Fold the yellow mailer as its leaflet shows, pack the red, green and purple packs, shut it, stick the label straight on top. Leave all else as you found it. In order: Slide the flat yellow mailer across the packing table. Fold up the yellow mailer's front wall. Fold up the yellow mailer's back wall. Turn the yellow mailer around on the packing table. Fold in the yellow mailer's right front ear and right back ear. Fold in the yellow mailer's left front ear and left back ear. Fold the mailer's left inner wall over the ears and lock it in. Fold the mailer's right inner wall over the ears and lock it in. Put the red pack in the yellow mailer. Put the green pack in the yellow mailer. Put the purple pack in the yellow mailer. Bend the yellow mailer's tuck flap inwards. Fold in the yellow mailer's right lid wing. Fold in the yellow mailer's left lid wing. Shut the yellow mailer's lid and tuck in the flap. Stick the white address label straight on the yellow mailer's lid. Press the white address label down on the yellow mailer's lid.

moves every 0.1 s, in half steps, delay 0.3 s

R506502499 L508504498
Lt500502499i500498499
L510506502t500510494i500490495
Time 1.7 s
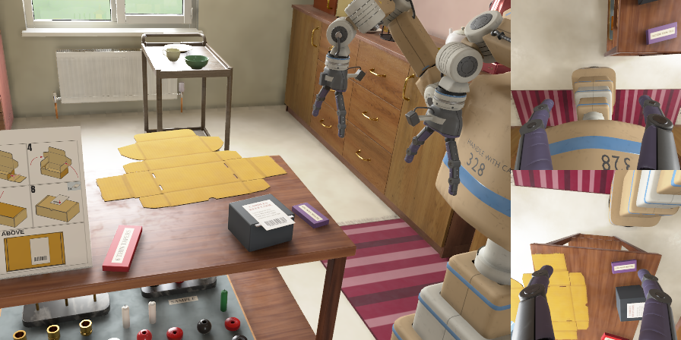C527 R556623572498600501535502406126t500426646i500574647e600550612 L599618493497600500466499594126t500575646i500426647e635548450

Lt500519488i500480489
Lt500523483i500476484
Lt500518486i500481487
Lt500509492
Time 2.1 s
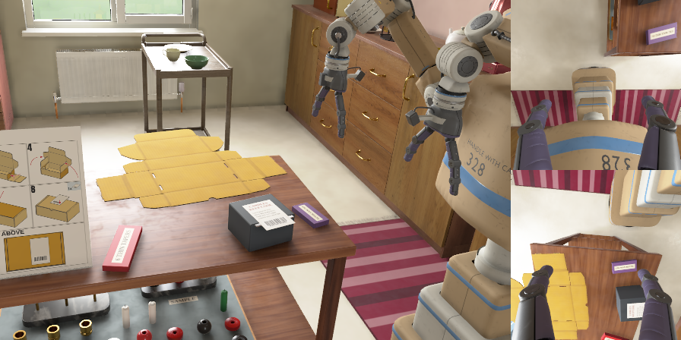C527 R556623572498600501535502406126t500426646i500574647e600550612 L599618494498600500466499594126t500581642i500420644e635548449

Li500495496
Lt500500499
hold
Rt500498499i500503499
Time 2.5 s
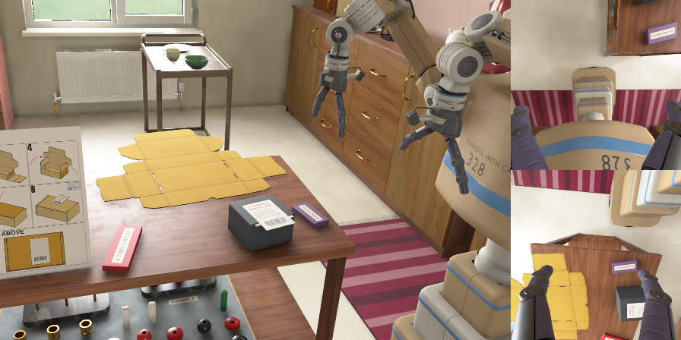C527 R556623572498600501535502406126t500426646i500574647e600550612 L600618494498600500466499594126t500602627i500399630e635548449

Rt500490494i500510495
Rt500481488i500520489
Rt500478483i500524484
Rt500483486i500519486
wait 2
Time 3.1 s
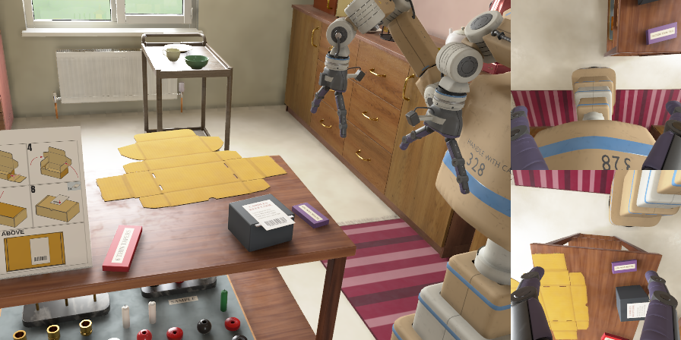C527 R556623572498600501535502406126t500415640i500583642e600550612 L600618494498600500466499594126t500601626i500397629e635548449

hold
R508500498498500501500t500501501i500499501 L507504496502496499500t500499501i500502501
R504504494495496503500t500512510i500487508 L503506476509474500500t500488510i500514508e488510459
R501508488490492507500 L498510456519450502500i500513508e491508417
R501510484487490509500t500513510i500488507 L495514442523440502500t500487510i500512507e500510399
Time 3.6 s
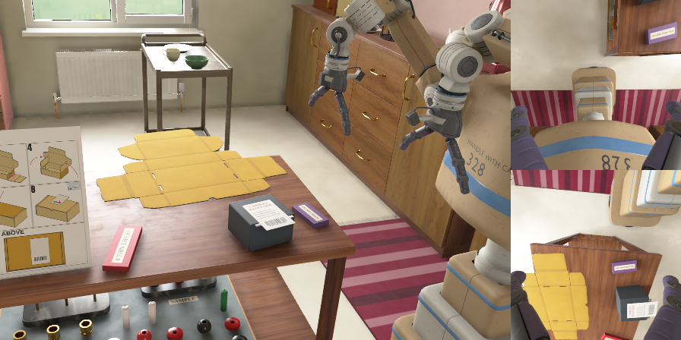C527 R556623572498600501535502406126t500399626i500601629e600550612 L600618494498600500466499594126t500601626i500397629e635548449

R502508486485488510500t500512509i500489507 L497514441523438502500t500488508i500511507e506512402
R501508488485488510500t500511508i500488508e472526503 L498512445523438502500t500489507i500512508e504524408
R499510489487488509500t500511507i500489507e468530503 L498510447523438502500t500490506i500511507
R498512487487490509500t500511504i500489505e469530500 L497512445522438500500t500492505i500511506
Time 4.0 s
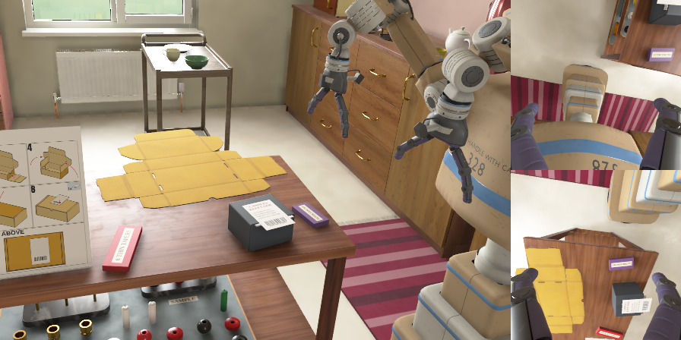C527 R555624570495600496539499408126t500409635i500590636e600553616 L598619488496600508445491583126t500591635i500409636e636548435

R500510487487490509500t500510502i500488503e471530501 L497512445522438500500t500493503i500511503
R500510487485490510500i500490501e471532501 L497512445523436502500t500494501i500510502
R501510488487488509500t500503499i500487500e473528500 L498510447523438502500t500494500i500513500
R501510488487488509500t500504499i500494500e475528499 L498510447523438502500t500494500i500511500
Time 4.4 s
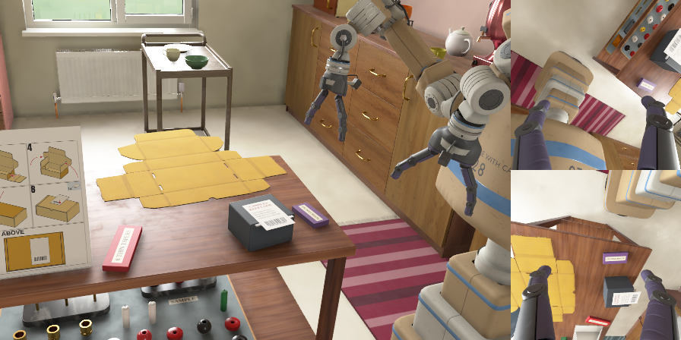C527 R553626567488598485547492412126t500425646i500576645e600560623 L595621475488597522413479545126t500576645i500423645e639552415

R500510487487488509500t500509500i500495500e475530499 L496512448523438502500t500490500i500504500
R498510487485490510500t500502501i500495501 L496512448522438500500t500494500i500501500
R498508487485490510500t500507502i500482501 L495510446522436500500t500497501i500511501
R501508488487488509500t500502500i500498500 L498510447523438502500t500501500i500502500
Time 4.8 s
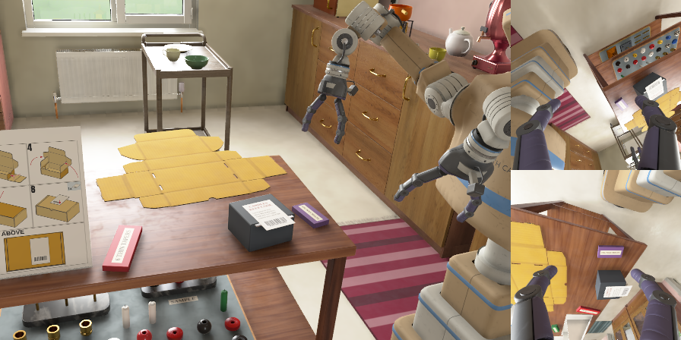C527 R551628564483595474555487417112t500433646i500561646e599568628 L593623464475592530403474499112t500568646i500439647e645560399

R500510487487488509500e480522497 L498510447521438502500t500498500
R500510487485488510500i500503500e480526497 L497510450521438502500t500499500i500501500
R499510489486490507500t500501499i500504499 L495510451523438502500t500491501i500515501
R499510489486490507500 L495510451523438502500t500498500i500499500
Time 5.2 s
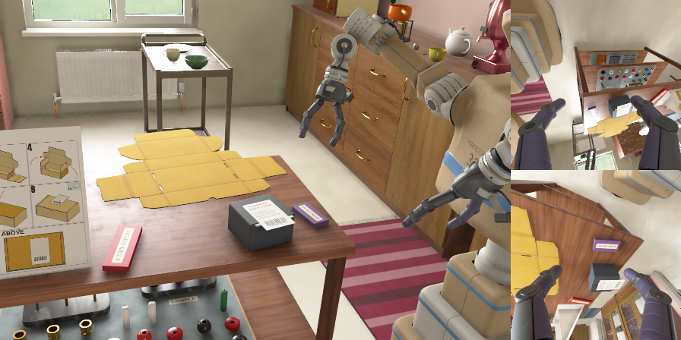C527 R550630562479591464562484424094t500441647i500551647e599576633 L591625453461587530414477454099t500562647i500445647e653567388

R498508487485490510500 L497510450522438500500t500500499
R500508487485488510500i500501500 L498508452522438500500i500491499e503516492
R499508489487488509500 L497508454521442502500
R502504495492494506500 L498504474513462503500
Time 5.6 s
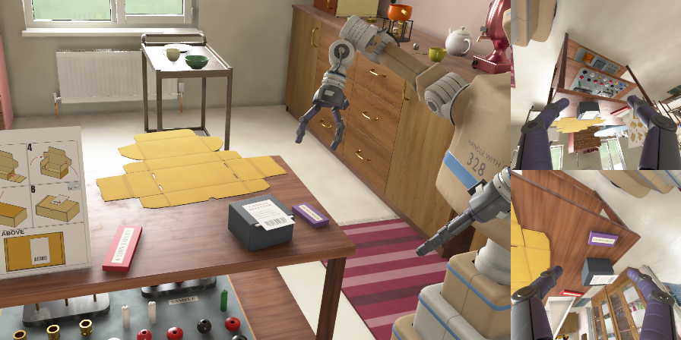C527 R548633559477585453569480430100t500441646i500557647e600584636 L588627442448582523444487418088t500556647i500451648e659571382

hold
hold
L506498504
hold
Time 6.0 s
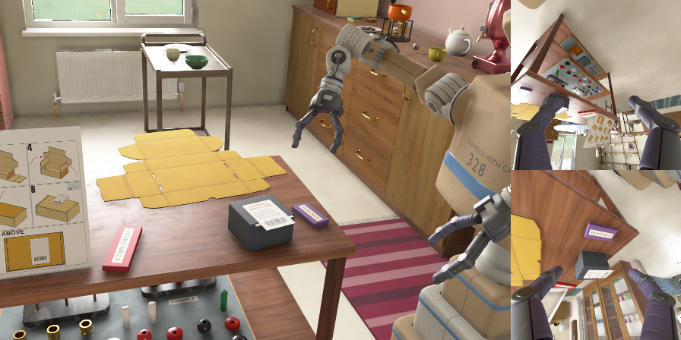C527 R546634557475580445575480437100t500442646i500558646e602590638 L586629432440579513478499402099t500558646i500442647e662573381

hold
R509498500 L507500505
R511498499 L510500506
R511498499
hold
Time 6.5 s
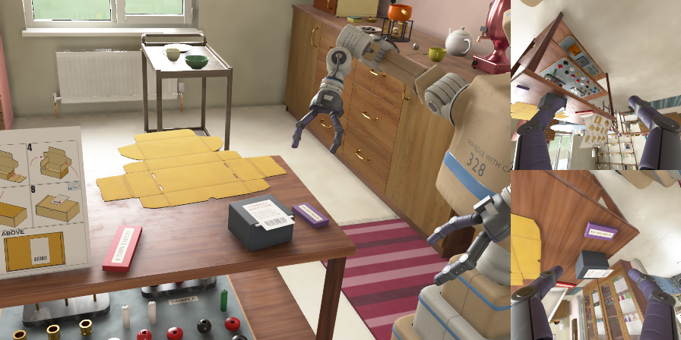C527 R546634556475579444575480437100t500442646i500558646e602590638 L586629432440579512479499402099t500558646i500442647e662572381

hold
hold
B500498500
B500494500
B499487499
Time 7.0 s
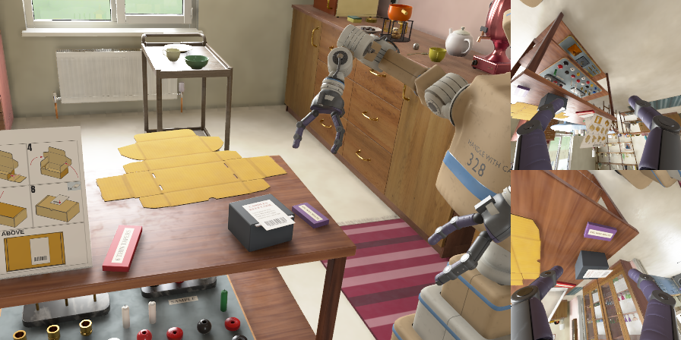C527 R547634556475579444575480437100t500442646i500558646e602590639 L587629432440579512479499402099t500558646i500442647e662572381

B498479499
B498471499
B498464499
B497458498
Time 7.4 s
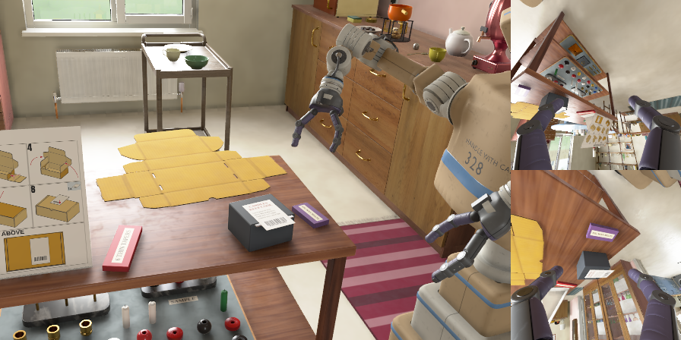C527 R546634559475579445575480437100t500442646i500558646e602590641 L586629435440579512479499402099t500558646i500442647e661572383

B497451498
B497446498
B496440498
B495436497
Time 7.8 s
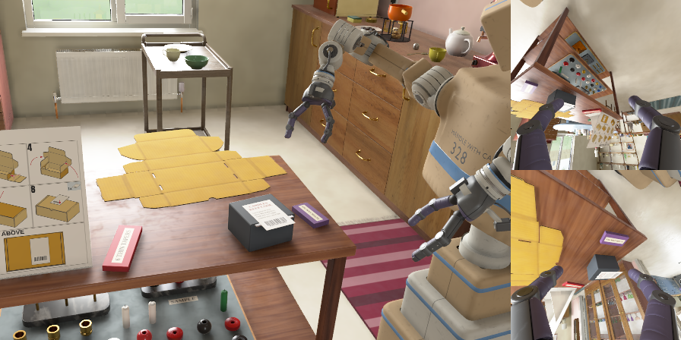C527 R543634572475579445575480437100t500442646i500558646e598590655 L582629448440579512479499402099t500558646i500442647e657572397

B495433497
B496430497
B496427497
B495424497
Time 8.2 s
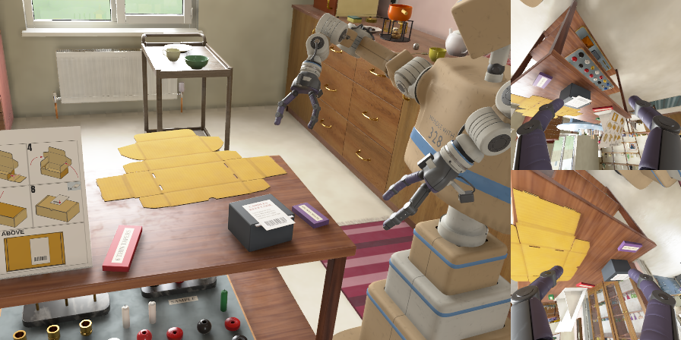C527 R536634596474579445574480436100t500442646i500558646e593590678 L575629472440579513478499402099t500558646i500442647e649572420

B495424497
B495423497
B495425497
B495425497
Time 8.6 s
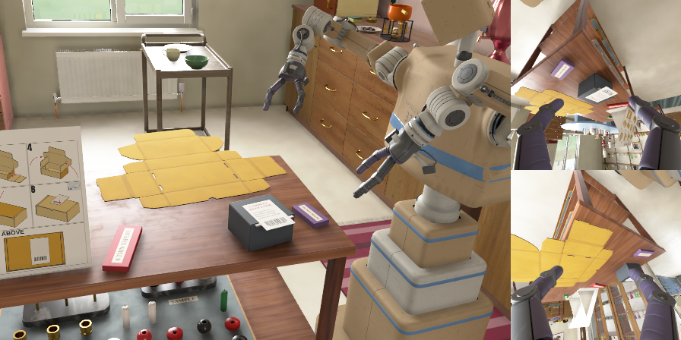C527 R527634630474579445574480436100t500442646i500558646e585590707 L565629505440579513477499403099t500558646i500442647e640572449

B495427497
B495432498
B495435498
B496439498
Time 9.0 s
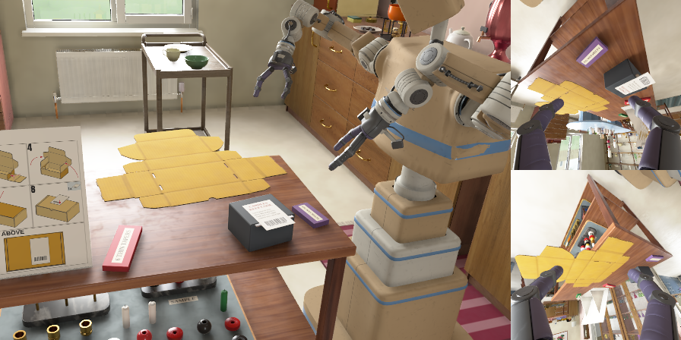C527 R520634662473579445573480435100t500442646i500558646e578590738 L556629536440579514477499403099t500558646i500442647e631572479

R508498498 B496442497
B497448498
B497453498
B498462499
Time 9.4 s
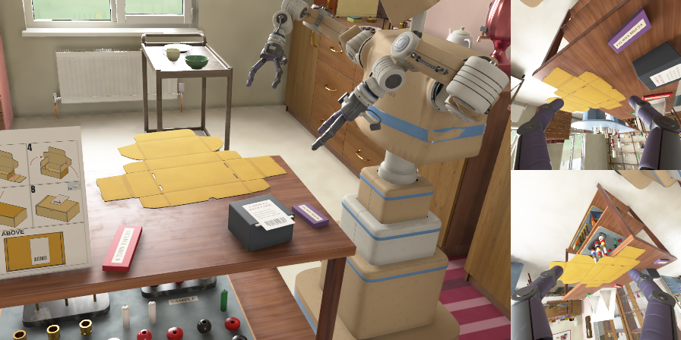C527 R513634688473579445573480435100t500442646i500558646e572590765 L549629562440579514476499403099t500558646i500442647e623572506

B498467499
B498475499
B498481499
B499489499
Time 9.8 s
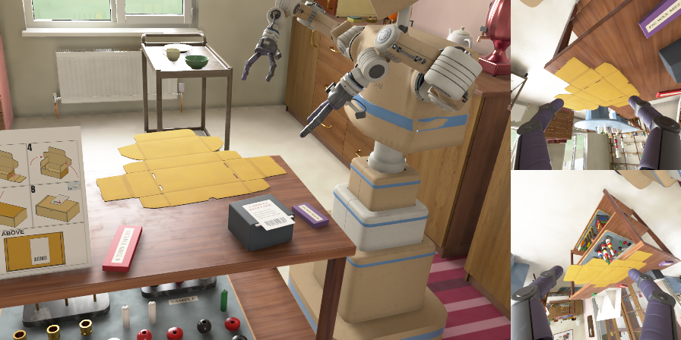C527 R509634706473579445572480434100t500442646i500558647e568590785 L544629581441579514476499403099t500558646i500442647e617572525

B500495501
B500494508
B500487520
B501478533
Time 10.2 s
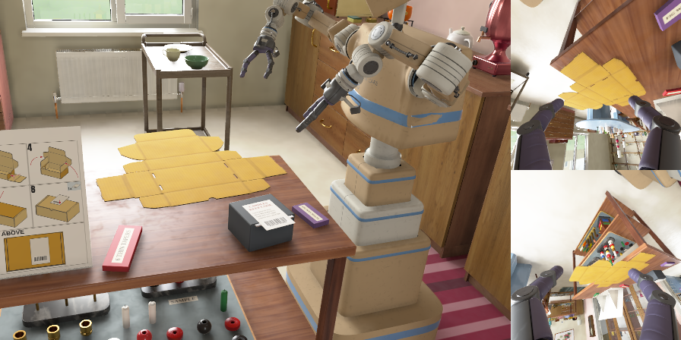C527 R508634713473579445572480434100t500442646i500558647e566590793 L542629587441579514475499403099t500558646i500442647e615572533

B502470544
B502463553
B502457562
B503452570
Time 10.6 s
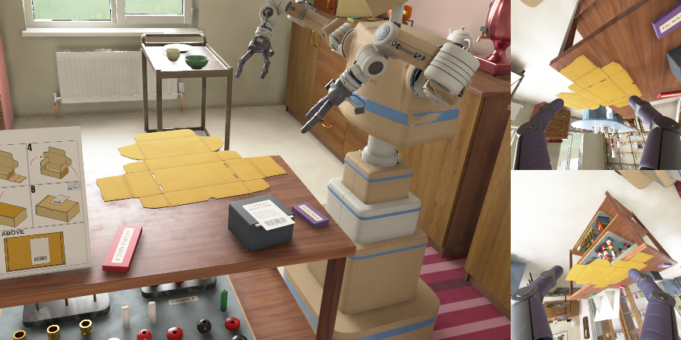C527 R503634711476579444577480439100t500442646i500558647e558590794 L545629587440579511482499402099t500558646i500442647e620572537

B504447576
B504444580
B504443581
B504443582
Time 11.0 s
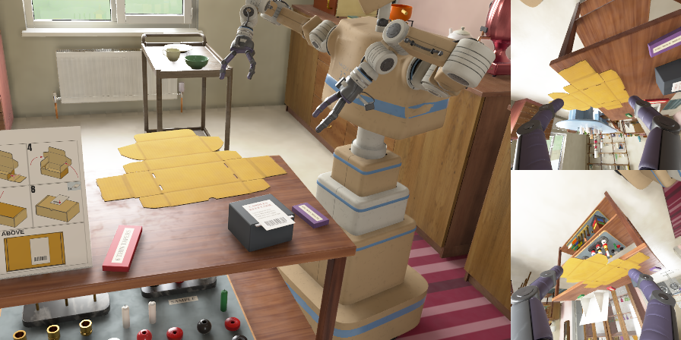C527 R489634704487579441586480454100t500442646i500558647e530590796 L554629590439579499500499400099t500558646i500442647e635572553

B504443583
B504446578
B503448575
B503453567
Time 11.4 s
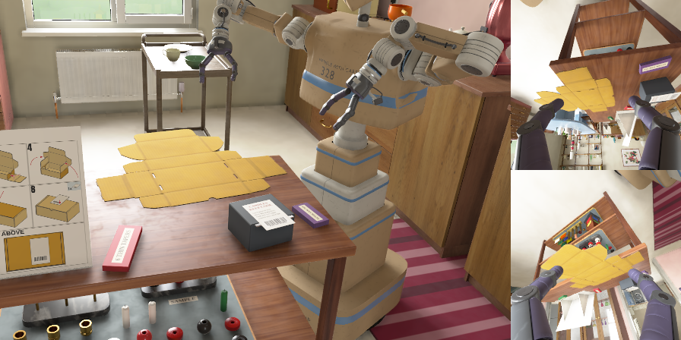C527 R473634692501579439595480475100t500442646i500558647e493590791 L562629597441579485523499403099t500558646i500442647e651572579

B502459559
B502467547
B501474537
B500482526
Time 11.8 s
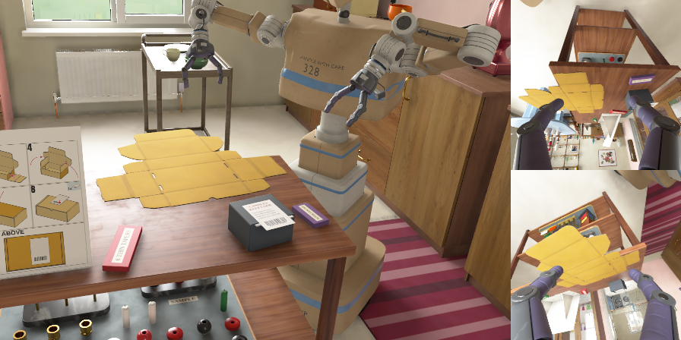C527 R464634680512579440598480493100t500442646i500558647e460590779 L569629603444579474541499409099t500559646i500442647e660572606

B500491513
L504498507501500502500
hold
hold
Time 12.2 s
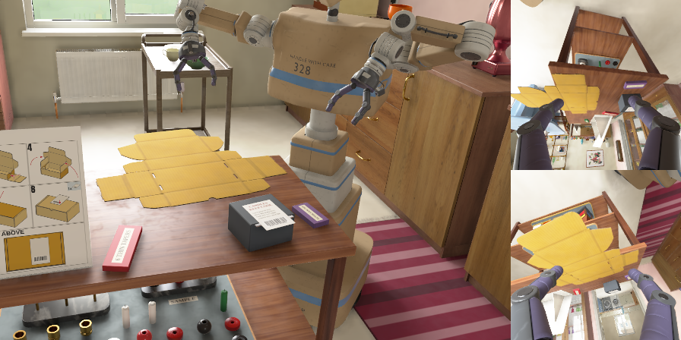C527 R459634672519579442598480504100t500442646i500558647e444590770 L572629607448579468551499414099t500558646i500442647e662572620

hold
R501502506500500500500 L503502505
L503502505 B501497503
B502490510
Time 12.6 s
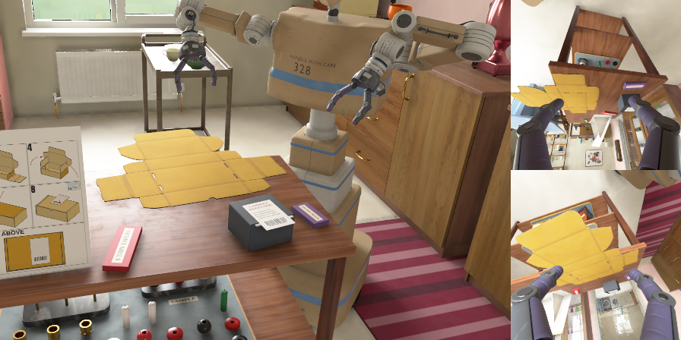C527 R459634671519579442598480505100t500442646i500558647e443590769 L572629607448579468552500414099t500558646i500442647e662572621

B504480520
B507469530
R498500505 L495498507 B509460538
B511452546
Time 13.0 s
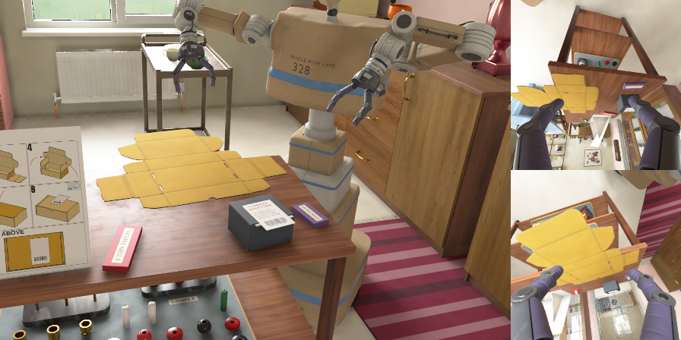C527 R458634670520579443598480506100t500442646i500558647e441590768 L573629607448579468552500415099t500559646i500442647e662573622

R489510479 B514445554
L494506485 B516439560
B517434565
B517431567
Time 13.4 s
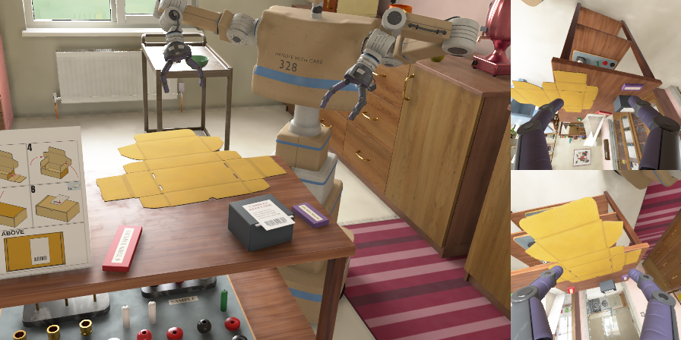C527 R447634662527579445596480518100t500442646i500558647e421588755 L568629613452579461562500422099t500559646i500442647e655574634

B518430569
R500498500 B518431568
B518432566
B516436562
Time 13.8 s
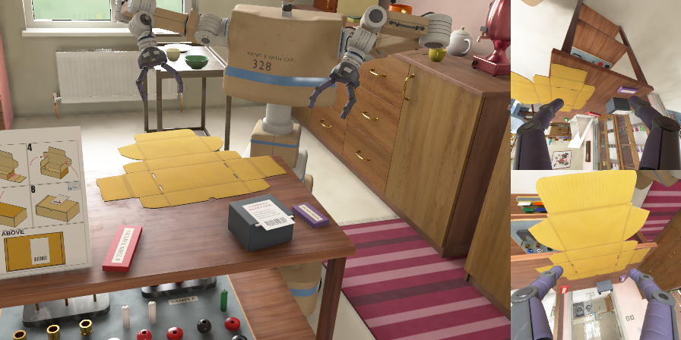C527 R433635643536579451591480535100t500442646i500558647e392587730 L561629618460579453576500435099t500559646i500442647e643574654

B515442557
B513449551
B510456543
B508465534
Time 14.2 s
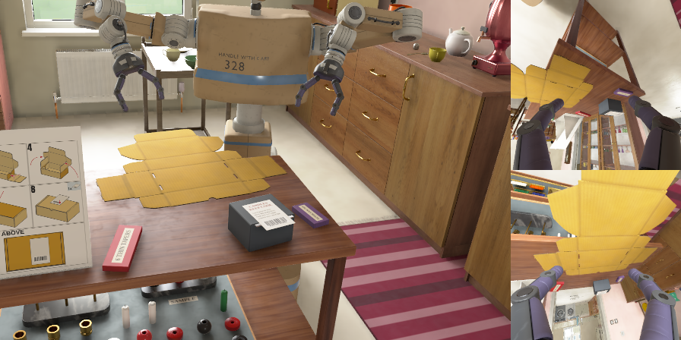C527 R422635622545579459583479551100t500442646i500558647e366587700 L553630621469579447586500450099t500559646i500442647e627574672

B505476524
B503487513
hold
hold
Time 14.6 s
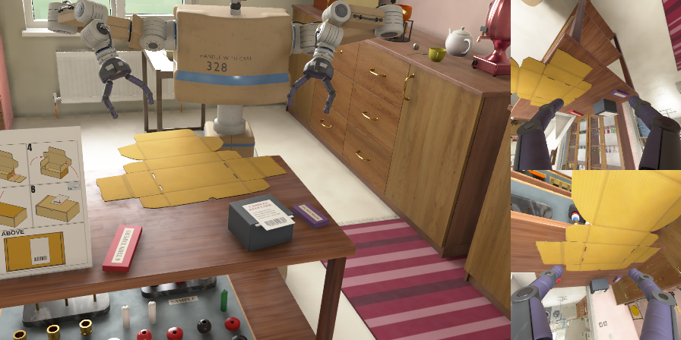C527 R418635609549579464577480561100t500442646i500558647e351587678 L548629622476579444592500460099t500559646i500442647e615575684

hold
hold
hold
hold
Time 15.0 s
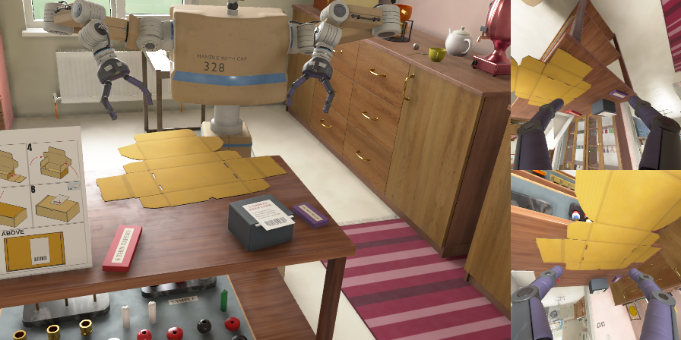C527 R418635607550579465576480562100t500442646i500558647e349587673 L548630623476579443592500461099t500559646i500442647e612575685

hold
R520514460 L471520497494514496500
R537532418499502498500 L444544491490528494500
R547544395499504498500 L427558486487536493500
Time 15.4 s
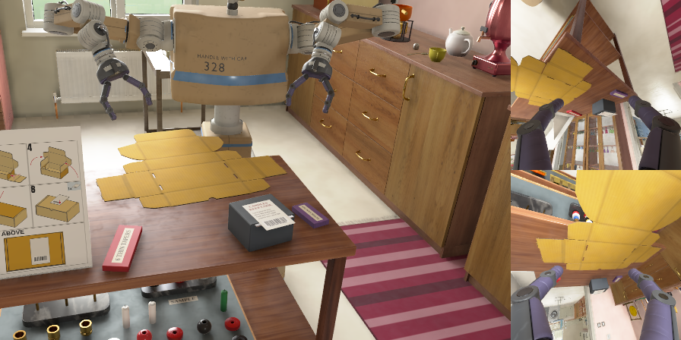C527 R418635607550579465576480562100t500442646i500558647e349588673 L548630623476579443592500461099t500559646i500442647e612574685

R547542395496504497500 L427556486486536491500
R547540399496504497500 L427552488485536492500
R547538399496504497500 L425552489485536492500
R550540396496504497500 L425552489486538494500e469546457
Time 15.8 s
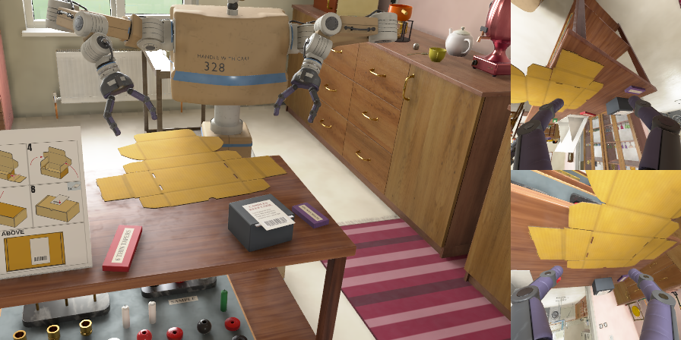C527 R425642590550579465576479561100t500442646i500558647e356582662 L536639620469576443583493445100t500559646i500442647e609579678

R548538397496504497500 L428550487486538494500e471550461
R546536402496504497500 L438550489488532495500e475554468
R542538415 L453552492491522496500e480556474
R528556450 L475558495495512498500e491556487
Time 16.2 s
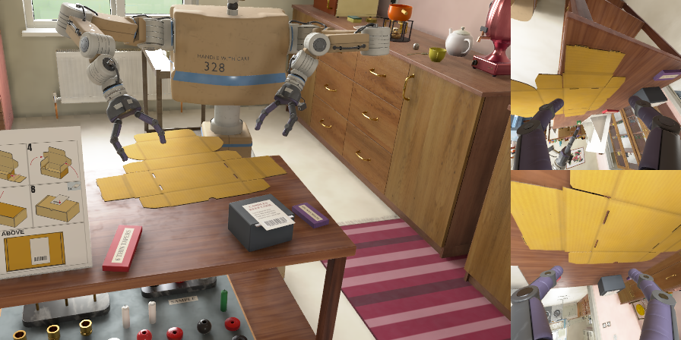C527 R435651569551578463577478560100t500442646i500558647e370583646 L520650617459573446565482427100t500559646i500442647e602587668

R511568487498500501500 L491560496497506499500e500556496
R501548506 L502538499e503532501
L503512501498500501500
hold
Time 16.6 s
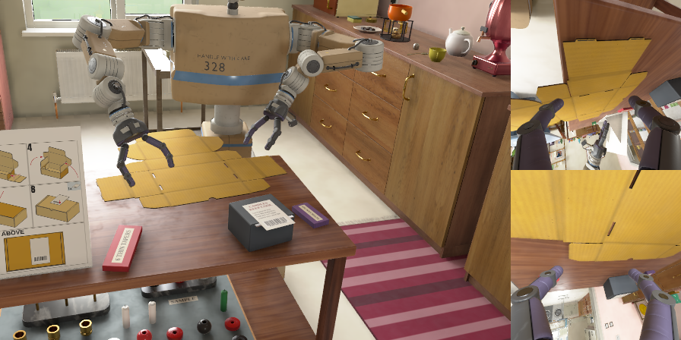C527 R441661555551577463578478559100t500442646i500558647e386589634 L512662615454572448554477419100t500559646i500442647e597598663

hold
hold
hold
R500496500 L500496500
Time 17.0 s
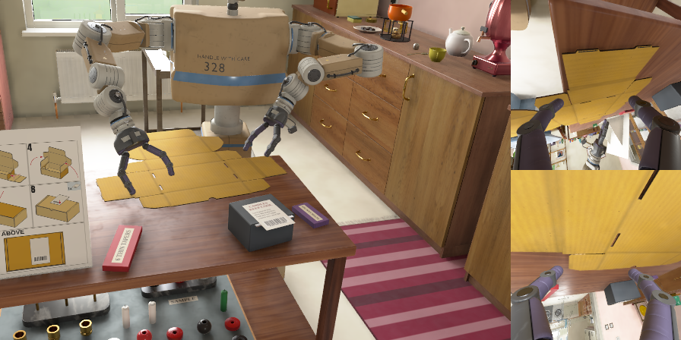C527 R441665555551577462577478559100t500442646i500558647e386593633 L512665615453572448554476419100t500559646i500442647e597602663

L500494500
R500496500
L501496502
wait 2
R503506505 L503506501
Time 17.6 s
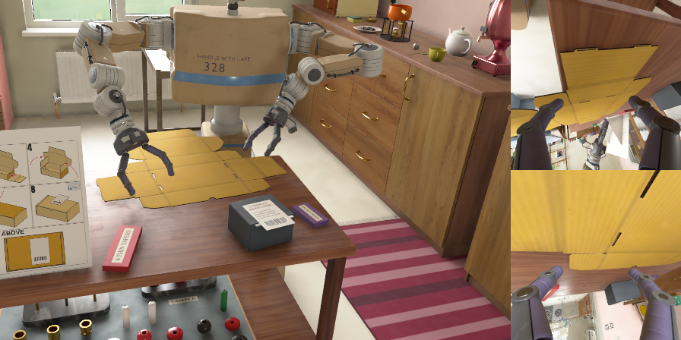C527 R441665555551577462578478559100t500442646i500558647e386593633 L512665614453571448554476419100t500559646i500442647e597602663

R504514507501498502500 L502516499
R504520507 L504522498
R504518507499498503500 L504520498
R504512507 L503512501
R503502505500498500500 L501504502
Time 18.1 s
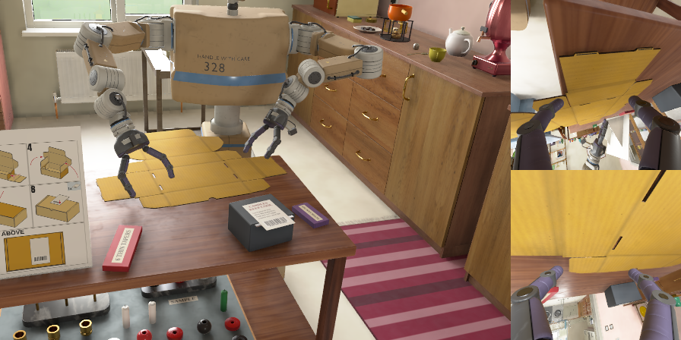C527 R441667555551578463577478559100t500442646i500558647e387594633 L512667614453571448554476419100t500559646i500442647e597603663

hold
hold
R505500513501498502500 L504498494
R510500524505494504500 L508500489500498500500
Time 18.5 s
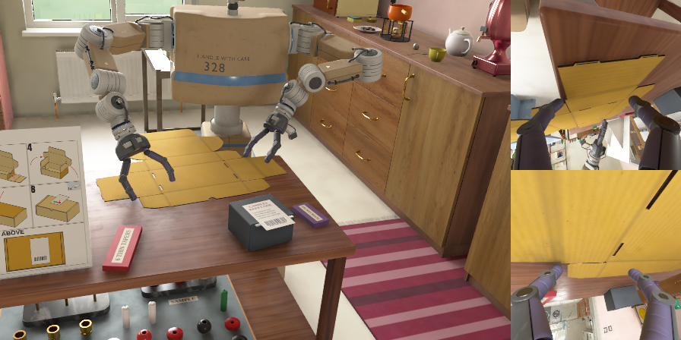C527 R442670555550578463577479560101t500441646i500558647e387595633 L512670614453571448554476419100t500559646i500442647e598606663

R522500525505494504500t500501501 L516500492502496499500
R537500519504494503500 L527500500501496497500
R554502517 L548500511503494496500i500505501
R566502518t500503501 L566500520504492495500i500507501
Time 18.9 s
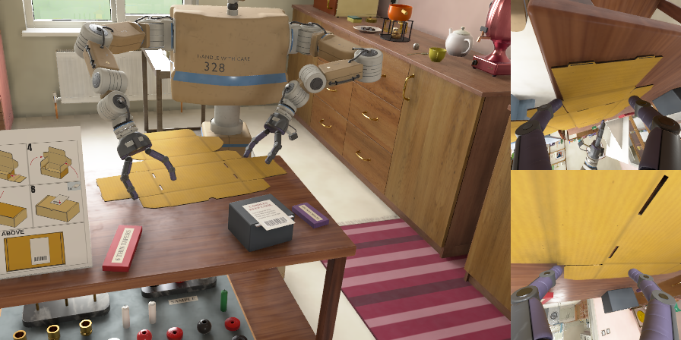C527 R443670558550580465576480562101t500440646i500558647e387594633 L513670612454572448554476419103t500559646i500439646e598606663

R568502519502498499500t500504501 L574500521505490493500i500509501
R571502520t500505501 L574500521505490493500i500510501
R573502519 L571500520505490493500i500512502
R573502519501498497500t500505500 L571498520505490493500i500514502e534484536
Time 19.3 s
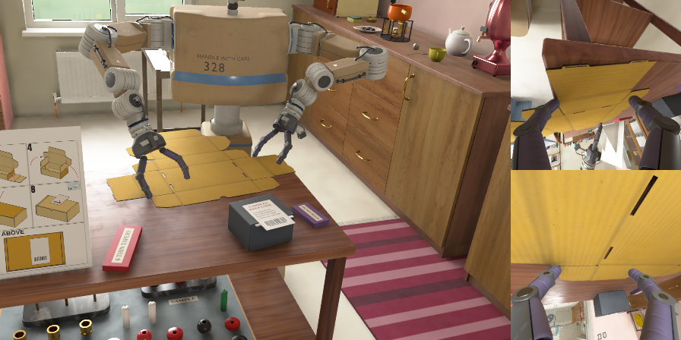C527 R453670561549580466575481563103t500439646i500558647e391593631 L523670615457574448558478421106t500559646i500436646e603605667

R572500522500494496500 L573498519505490493500i500515502e535480538
R568500523499490494500t500505500 L573500519505490493500i500517503
R565500521498488492500 L573500519505488493500i500519503
R562500520497488490500e527512495 L572498517504488494500i500521503
